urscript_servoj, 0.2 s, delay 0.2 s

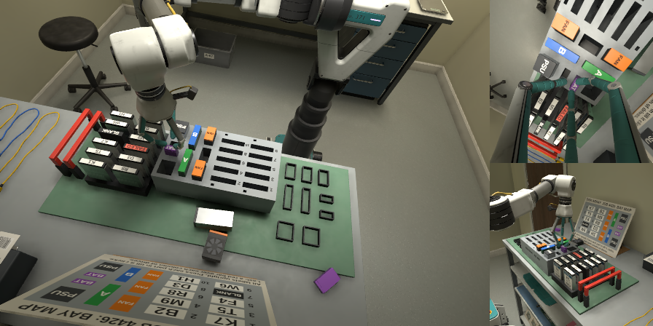R joints 107 78 -95 110 100 -103 34, 465 -466 967, -13 1 -99, 99 -1 -13, 21, tips 0 -17 199, 15 9 199, -14 8 199. Torso joints 310. Base. Camera 870 -250 1538, -56 -1 -83, -16 98 10
servoj([1.8647, 1.3584, -1.6517, 1.9265, 1.7409, -1.7932, 0.5939])
rq_move(224)
set_thumb([0.000, -0.017, 0.199])
set_index([0.015, 0.009, 0.199])
set_middle([-0.014, 0.008, 0.199])
set_torso([0.310])
set_base([0.000, 0.000, 0.0000])

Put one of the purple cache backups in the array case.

servoj([1.8621, 1.4455, -1.6344, 2.0520, 1.6638, -1.7060, 0.6209])
rq_move(240)
set_thumb([0.000, -0.012, 0.198])
set_index([0.009, 0.005, 0.198])
set_middle([-0.008, 0.005, 0.198])
set_base([0.000, 0.000, 0.0003])
